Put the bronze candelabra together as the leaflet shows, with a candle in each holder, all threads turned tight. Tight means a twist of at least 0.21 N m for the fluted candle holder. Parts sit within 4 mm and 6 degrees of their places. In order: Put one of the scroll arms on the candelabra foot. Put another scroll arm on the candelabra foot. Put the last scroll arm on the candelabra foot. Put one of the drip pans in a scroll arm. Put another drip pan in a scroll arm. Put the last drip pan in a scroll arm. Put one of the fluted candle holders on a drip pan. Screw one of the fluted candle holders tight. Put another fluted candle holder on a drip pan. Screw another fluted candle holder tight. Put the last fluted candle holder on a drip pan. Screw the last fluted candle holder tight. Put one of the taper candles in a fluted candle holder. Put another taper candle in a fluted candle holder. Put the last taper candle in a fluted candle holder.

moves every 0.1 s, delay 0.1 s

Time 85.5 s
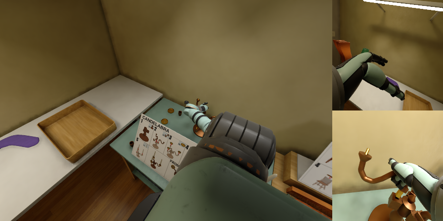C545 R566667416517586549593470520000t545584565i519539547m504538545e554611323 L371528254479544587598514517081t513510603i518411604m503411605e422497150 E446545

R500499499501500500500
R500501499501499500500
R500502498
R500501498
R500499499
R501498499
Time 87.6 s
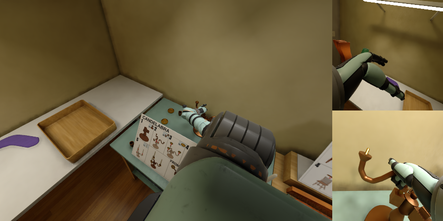C545 R567672416529584546588458522000t545584565i519539547m504538545e547610327 L371528254479544587598514517081t513510603i518411604m503411605e422497150 E446545

R501503498499500500500
R500502498
R500502499
hold
hold
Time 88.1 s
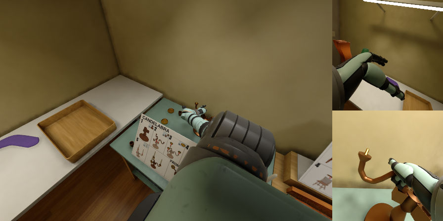C545 R567674416529585545588458523000t545584565i519539547m504538545e545610328 L371528254479544587598514517081t513510603i518411604m503411605e422497150 E446545

hold
hold
R500498499
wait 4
R500498499500500500500
hold
hold
Ri500501498m500502497
Rt503499501i500499508m500498509
Rt505499501i499507528m500505531
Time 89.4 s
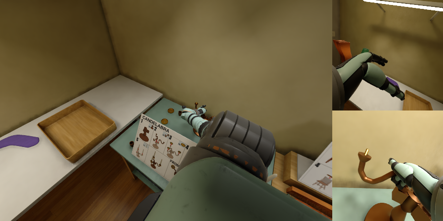C545 R567674416529585544588458523000t545584565i519538546m504538544e545610328 L371528254479544587598514517081t513510603i518411604m503411605e422497150 E446545

Rt506498501i500525540m500530547
Rt506498501i500530532m500534539
Rt505498501i500526516
Ri501513504m500514505
hold
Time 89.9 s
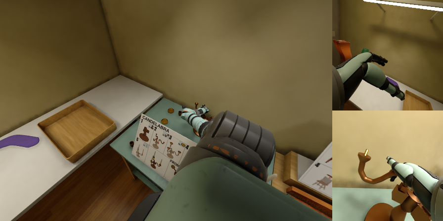C545 R567674416529585544588458523000t554581567i519565588m504567593e545610328 L371528254479544587598514517081t513510603i518411604m503411605e422497150 E446545

hold
Rm500501500
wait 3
R501499499
hold
hold
R501498499
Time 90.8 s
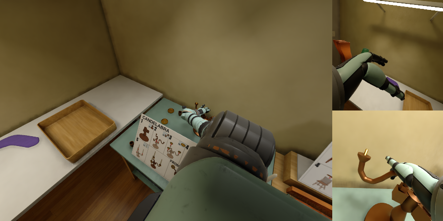C545 R567674416529585544588458523000t554581567i519568588m504570594e545610328 L371528254479544587598514517081t513510603i518411604m503411605e422497150 E446545

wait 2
R501498499
hold
R501498500
hold
R501497499
hold
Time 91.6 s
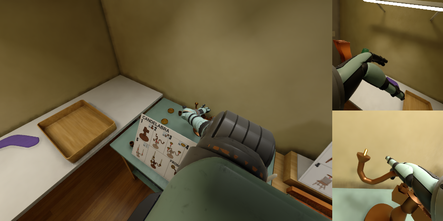C545 R567674416529585544588458523000t554581567i519568588m504570594e546610328 L371528254479544587598514517081t513510603i518411604m503411605e422497150 E446545

R501497499
hold
hold
hold
R501496500
R502494500
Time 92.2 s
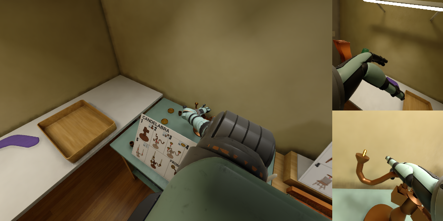C545 R568674416529585544588458523000t554581567i519568588m504570594e546610328 L371528254479544587598514517081t513510603i518411604m503411605e422497150 E446545

R503492499
R503489499
R502486500
R501482500
R501478499
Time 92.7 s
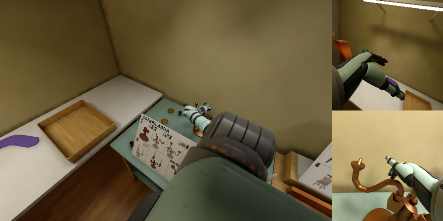C545 R569668417529585544588458523000t554581567i519568588m504570594e551610325 L371528254479544587598514517081t513510603i518411604m503411605e422497150 E446545

R500475499
R498468499502497501500
R495462498503493504500
R491459497504488508500e534496481
R487457497506483511500e540490480
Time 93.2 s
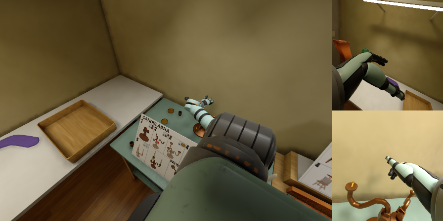C545 R566650416518585550588463531000t554581567i519568588m504570594e563610318 L371528254479544587598514517081t513510603i518411604m503411605e422497150 E446545

R484458497506480513500e539486481
R483460497505479515500e537481484
R483462497504478515500e535477488
R483463498503478515500e534473492
R483465499502479515500e531470496
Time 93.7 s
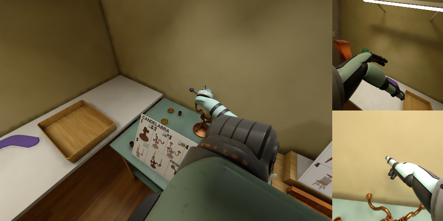C545 R556628415475579556577481561000t554581567i519568588m504570594e583600310 L371528254479544587598514517081t513510603i518411604m503411605e422497151 E446545

R483467499501480515500e527468498
R484471499500481514500e523467501
R486476499500483513500e519467503
R489482500500486510500e514471504
R492486500499490508500e509477504
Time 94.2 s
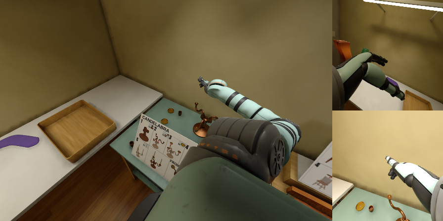C545 R546615415441569542555497583000t554581567i519568588m504570594e594583311 L371528254479544587598514517081t513510603i518411604m503411605e422497151 E446545

R495492500499495505500
R498496500500498502500
hold
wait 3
R500499499
R500500499
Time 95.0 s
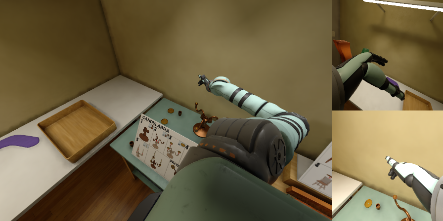C545 R545613415436567538551500586000t554581567i519568588m504570594e595580312 L371528254479544587598514517081t513510603i518411604m503411605e422497151 E446545

hold
hold
hold
B500501497
B501503490
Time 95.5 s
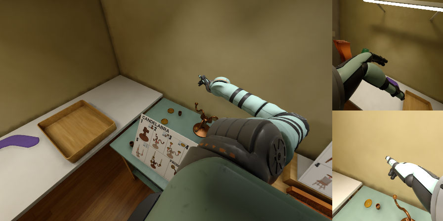C545 R545613414436567538551500586000t554581567i519568588m504570594e595580312 L371528254479544587598514517081t513510603i518411604m503411605e422497150 E446545

B502507479
B504511467
B505514457
B506517448
B507520439
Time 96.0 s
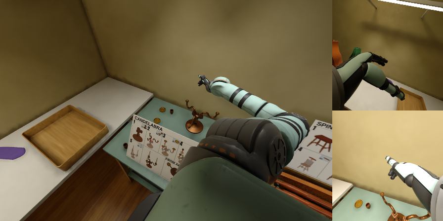C545 R545613414436567538551500586000t554581567i519568588m504570594e595580311 L371528253479544587598514517081t513510603i518411604m503411605e421497150 E446545

B507522433
B508523428
B509524425
B509525424
B509524424
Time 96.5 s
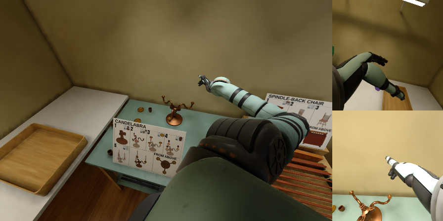C545 R545613415436566538551500586000t554581567i519568588m504570594e595580312 L371528254479544587598514517081t513510603i518411604m503411605e421497151 E446545

B509524426
B508523431
B507521436
B506518443
B505515452
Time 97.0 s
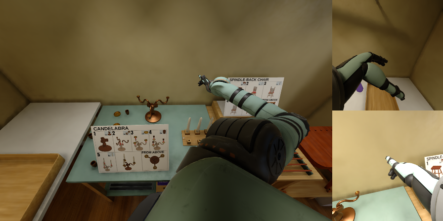C545 R546613415436566538551500586000t554581567i519568588m504570594e596580312 L371528254479544587598513517081t513510603i518411604m503411605e422497151 E446545

B504512462
B503509473
B502505484
B501502493
B500502492
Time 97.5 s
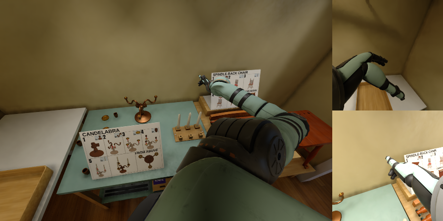C545 R546613415436567538551500586000t554581567i519568588m504570594e596580312 L371528254479544587598513517081t513510603i518411604m503411605e422497151 E446545

B500504482
B501507470
B502510459
B502512450
B502513441
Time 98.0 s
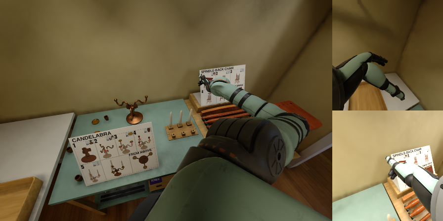C545 R545613414436567538551500586000t554581567i519568588m504570594e595580311 L371528253479544587598514517081t513510603i518411604m503411605e421497150 E446545

R498498499 B503515434
B504516429
B503517425
B503517424
B504517425
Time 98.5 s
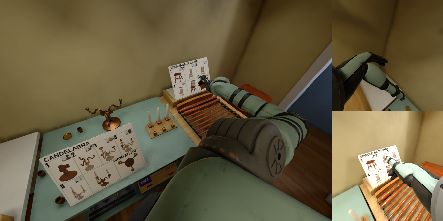C545 R545613414436566538551500586000t554581567i519568588m504570594e595580312 L371528254479544587598514517081t513510603i518411604m503411605e422497151 E446545

B503517427
B503516431
B503515437
B502513445
B502510454
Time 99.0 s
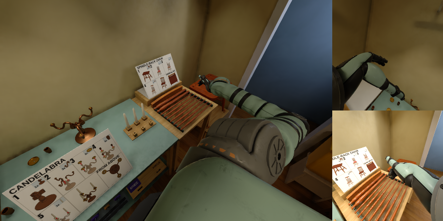C545 R545613415436566538551500586000t554581567i519568588m504570594e595580312 L371528254479544587598514517081t513510603i518411604m503411605e422497151 E446545

B502508464
B501506475
B500503487
B500501493
B501503489
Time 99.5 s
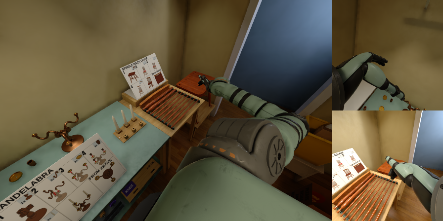C545 R545613415436567538551500586000t554581567i519568588m504570594e595580312 L371528254479544587598514517081t513510603i518411604m503411605e422497151 E446545

B502506479
B502508467
B503511456
B504514447
B505516439
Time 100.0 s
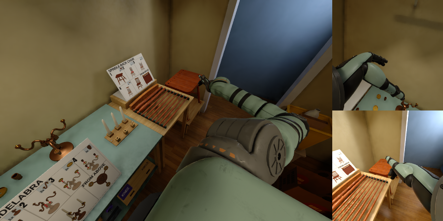C545 R545613414436567538551500586000t554581567i519568588m504570594e595580311 L371528253479544587598514517081t513510603i518411604m503411605e421497150 E446545

B506517432
B507518427
B507519424
B506519424
B506519426
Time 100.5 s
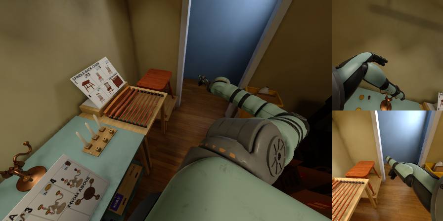C545 R545613414436567538551500586000t554581567i519568588m504570594e595580312 L371528254479544587598514517081t513510603i518411604m503411605e422497151 E446545

B506518428
B506517433
B505515440
B504513448
B504511458
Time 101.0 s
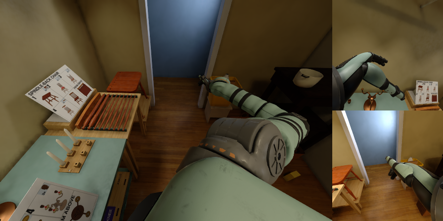C545 R545613415436566538551500586000t554581567i519568588m504570594e596580312 L371528254479544587598513517081t513510603i518411604m503411605e422497151 E446545

B503508468
B501505479
hold
hold
hold
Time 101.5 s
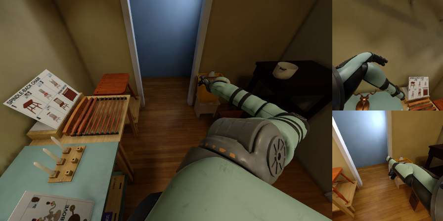C545 R545613415436567538551500586000t554581567i519568588m504570594e595580312 L371528254479544587598514517081t513510603i518411604m503411605e422497151 E446545

hold
hold
hold
hold
Li499500500m500504500
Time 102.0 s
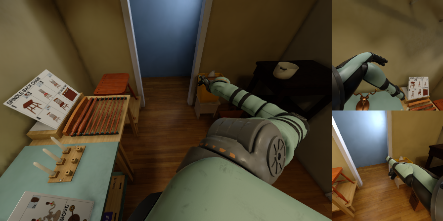C545 R545613414436567538551500586000t554581567i519568588m504570594e595580312 L371528254479544587598514517081t513510603i518411604m503411605e422497151 E446545

Li498500500m500524497
Li496500500m501545480
Li496500500m501545466
Lm501528462
Lm501511476
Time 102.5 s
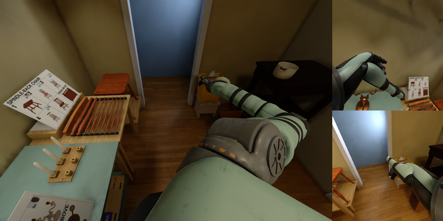C545 R545613414436567538551500586000t554581567i519568588m504570594e595580312 L371528254479544587598514517062t513510603i514412604m504461574e422497151 E446545

hold
Lm500501496
hold
E510501
E531502
E558503
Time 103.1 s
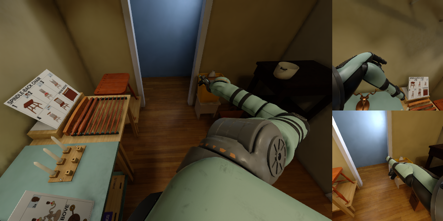C545 R549613413437567540553500585000t554581567i519568588m504570594e597580310 L372528257481544588598514515060t513511603i513412604m505463563e420497152 E447545

E586504
E612505
E634506
E651507
E662507
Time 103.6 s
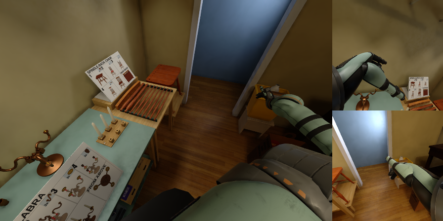C547 R639613361467567567590500544000t554581567i519568588m504570594e625579247 L405528320529544585591514461060t513511603i513412604m505463563e392496206 E479547

E666507
E664507
E654507
E638507
E617506
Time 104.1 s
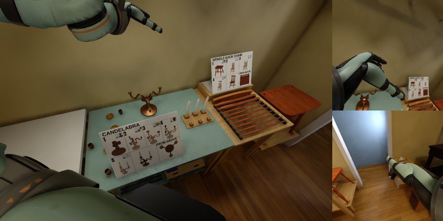C549 R689612205531567568591500458000t554581567i519568588m504570594e593579144 L511527361585544530527514405060t513511603i513412604m505463563e414496300 E530549

E592504
E563503
hold
hold
hold
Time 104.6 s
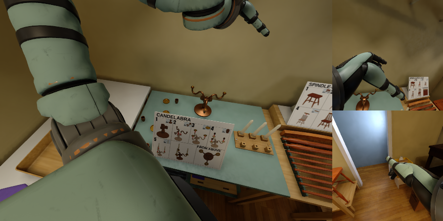C550 R663612131556567550566500425000t554581567i519568588m504570594e550578115 L563526346590544494487514402060t513511603i513412604m505463563e449495329 E554550

hold
hold
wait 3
L498501503497499500500
L496505507493498500500
L493510512488496499500
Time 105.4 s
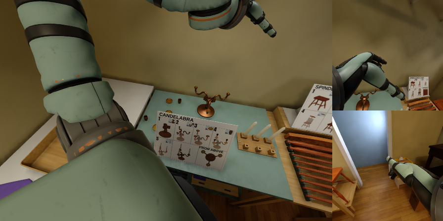C550 R662612130556567549566500425000t554581567i519568588m504570594e549578114 L563527346590544493487510401060t513511603i513412604m505463563e449496330 E554550

L490516517482493498500
L487521520476491498500
L485527521470490498500
L483532521465488497500
L480536520461486496500
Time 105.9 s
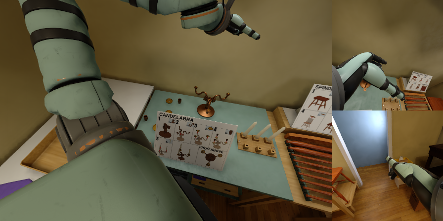C550 R662612130556566549566500425000t554581567i519568588m504570594e549578114 L557539355593536489502467406060t513511603i513412604m505463563e444504336 E554550

L478539518456485495500
L477541515452483493500
L476541512449481492500
L475541509445479490500
L475539507443477489500
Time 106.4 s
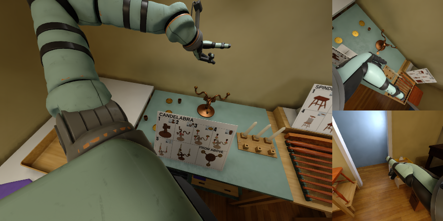C550 R663612130556567549566500425000t554581567i519568588m504570594e549578114 L545561363599514498513405472060t513511603i513412604m505463563e433525343 E554550

L476536507441476487500e475541499
L475533509439474485500e475542494
L473531512438472483500e473545489
L470531514438470482500e473547484
L466533518439469482500e475545479
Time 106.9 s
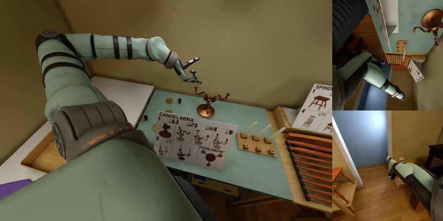C550 R663611130556566549566500425000t554581567i519568588m504570594e550578114 L530580370591506540472440574060t513511603i513412604m505463563e418549338 E554550

L462536520440467481500e475543473
L458539521441466480500e477541469
L453543521443466479500e479538465
L448548521445464478500e482538461
L443554520447461478500e486539458
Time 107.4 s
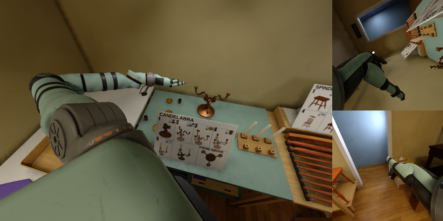C550 R663611130556566549566500425000t554581567i519568588m504570594e550578114 L506604382563542566423545545060t513511603i513412604m505463563e407571321 E554550

L440562520449459479500e492541456
L441571518450458481500
L450575512452460483500
L465574504456465485500
L481567496461472487500
